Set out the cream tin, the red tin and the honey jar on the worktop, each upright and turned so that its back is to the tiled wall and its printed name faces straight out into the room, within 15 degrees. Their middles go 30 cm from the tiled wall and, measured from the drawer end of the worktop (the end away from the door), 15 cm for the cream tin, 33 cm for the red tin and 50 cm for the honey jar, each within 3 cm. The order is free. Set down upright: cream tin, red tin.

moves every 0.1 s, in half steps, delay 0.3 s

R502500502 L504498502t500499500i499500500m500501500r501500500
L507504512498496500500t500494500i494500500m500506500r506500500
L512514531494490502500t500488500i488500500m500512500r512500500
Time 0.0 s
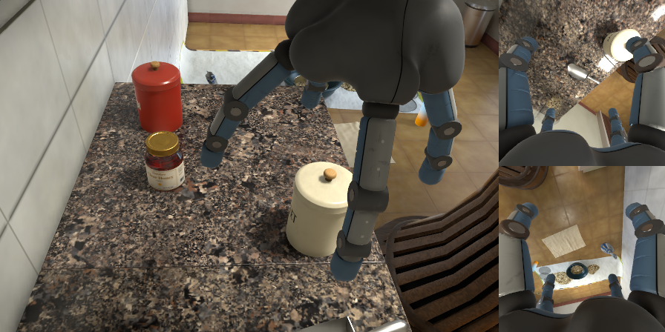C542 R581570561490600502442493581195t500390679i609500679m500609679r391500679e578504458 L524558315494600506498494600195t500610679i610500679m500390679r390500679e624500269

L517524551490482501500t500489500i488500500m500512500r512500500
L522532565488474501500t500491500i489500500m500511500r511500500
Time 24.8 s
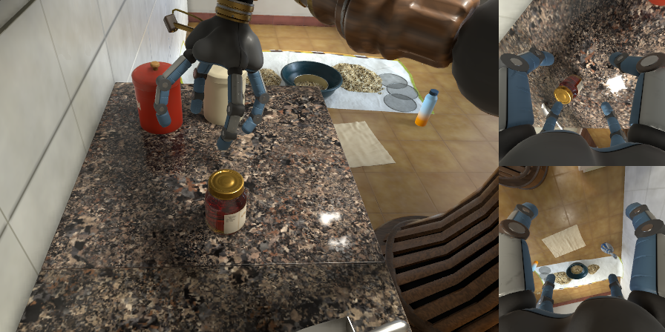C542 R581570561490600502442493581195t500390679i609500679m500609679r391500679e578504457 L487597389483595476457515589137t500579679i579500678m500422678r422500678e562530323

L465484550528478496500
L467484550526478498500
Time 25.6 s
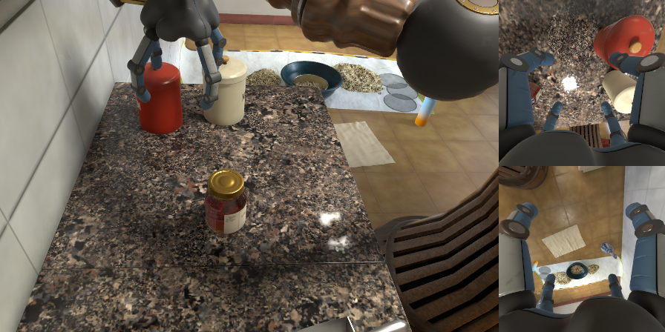C542 R581570561490600502442493581195t500390679i609500679m500609679r391500679e578504457 L470591413492599511427486567137t500579679i579500678m500421678r422500678e556536339

L458488562522480497500
L465490550516486499500
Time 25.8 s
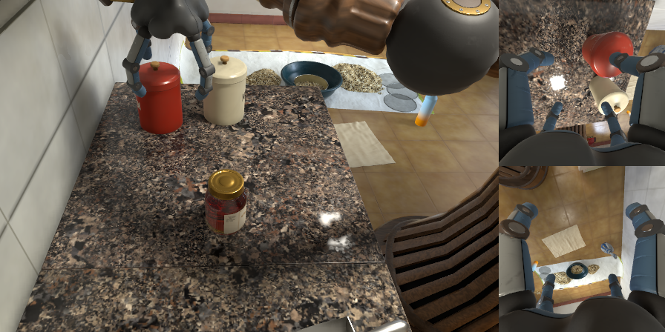C542 R581570561490600502442493581195t500390679i609500679m500609679r391500679e578504457 L466590420493598521421482559137t500579679i579500678m500421678r422500678e555537344

L478492533510490501500
L493494514506496502500
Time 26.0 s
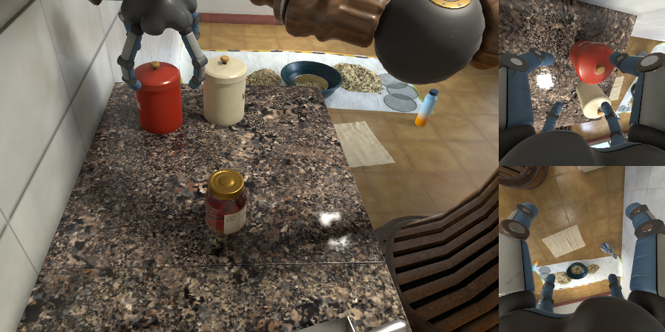C542 R581570561490600502442493581195t500390679i609500679m500609679r391500679e578504457 L461589427493596528416479550137t500579679i579500678m500421678r422500678e553537350

L502496502
L504498498500500502500
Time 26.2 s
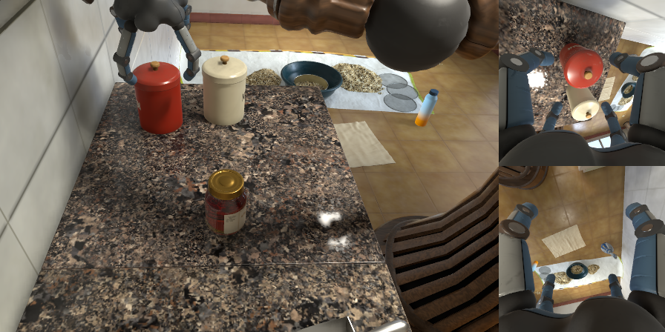C542 R581570562490600502442493581195t500390679i609500679m500609679r391500679e578504457 L457589431492594532414477546137t500579679i579500678m500421678r422500678e552536355

hold
hold
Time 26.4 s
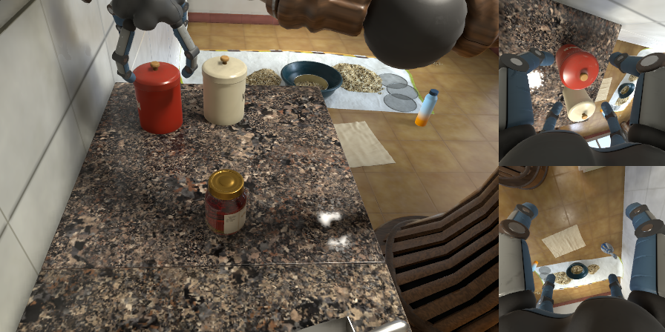C542 R581570562490600502442493581195t500390679i609500679m500609679r391500679e578504457 L457588431492594533414476546137t500579679i579500678m500421678r422500678e553537354

L502516504500504502500t500499500i498500500m500501500r501500500
L500538508500510502500
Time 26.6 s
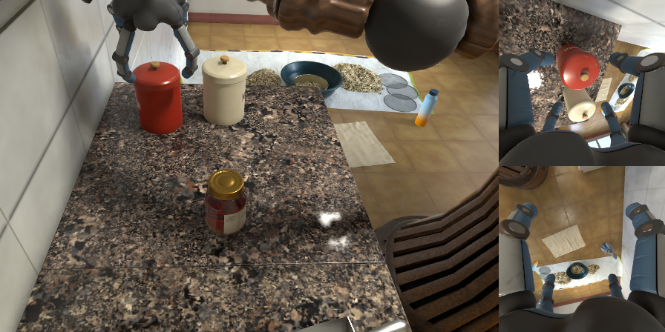C542 R581570561490600502442493581195t500390679i609500679m500609679r391500679e578504457 L457588431491594533414476545137t500579679i579500678m500421678r422500678e553537354

L497562512502518500500
L497578512502526500500t500499500
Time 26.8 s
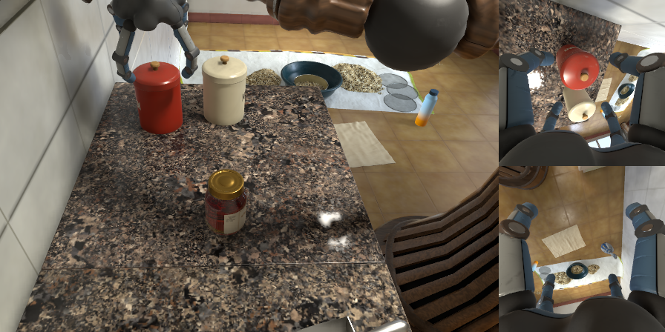C542 R581570561490600502442493581195t500390679i609500679m500609679r391500679e578504457 L457590431491594533415476547137t500579679i579500678m500422678r422500678e553537354

L499586512502528502500
L499582512502526504500t500498500i496500500m500504500r504500500
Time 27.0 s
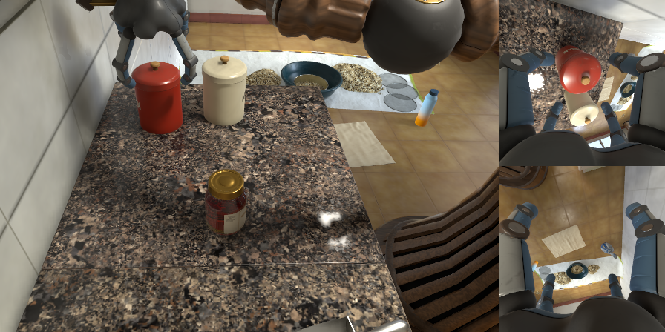C542 R581570561490600502442493581195t500390679i609500679m500609679r391500679e578504457 L457596433494594534418475552136t500578679i578500678m500422678r422500678e553540358

L502564508500520502500t500492500i491500500m500509500r509500500
L504544504500512502500t500499500i498500500m500502500r502500500
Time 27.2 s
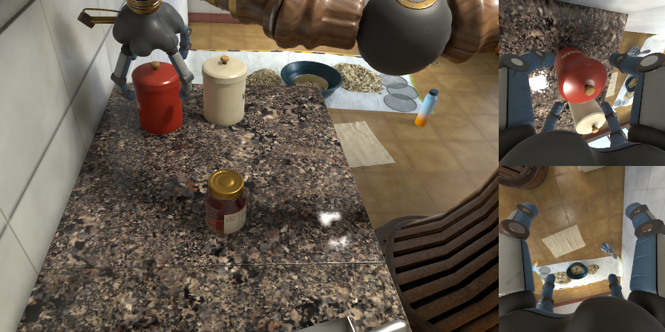C542 R581570561490600502442493581195t500390679i609500679m500609679r391500679e578504457 L456606434497594535424475560136t500578679i577500678m500422678r422500678e553543362

L506532504t500491500i487500500m500513500r513500500
L506526502t500498500i498500500m500503500r503500500
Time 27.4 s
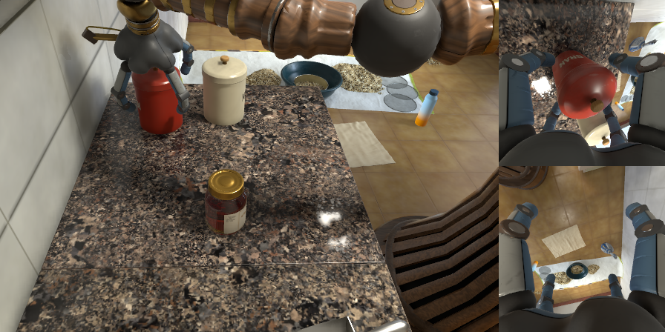C542 R581570561490600502442493581195t500390679i609500679m500609679r391500679e578504457 L456614435500593536430474566130t500575679i574500678m500425678r426500678e553545368

L504514500t500495500i495500500m500505500r505500500
Lt500495500i493500500m500507500r507500500
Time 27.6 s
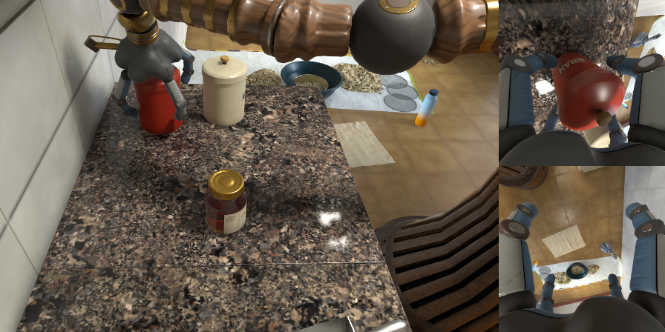C542 R581570562490600502442493581195t500390679i609500679m500609679r391500679e578504457 L456618435500593536431474568125t500573679i571500678m500428678r428500678e553547369

Lt500483498i475500496m500524496r524500496
Lt500497500i497500500m500503500r503500500
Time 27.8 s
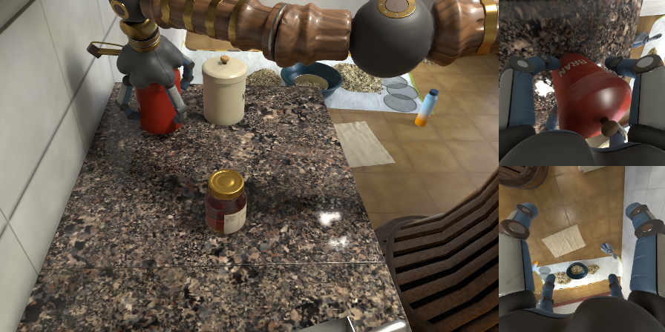C542 R581570561490600502442493581195t500390679i609500679m500609679r391500679e578504457 L456620436500593536431474568117t500570679i567500678m500433678r433500678e553548370

Lt500500501i503500501m500498501r499500501
Lt500488498i483499497m500517497r517500497
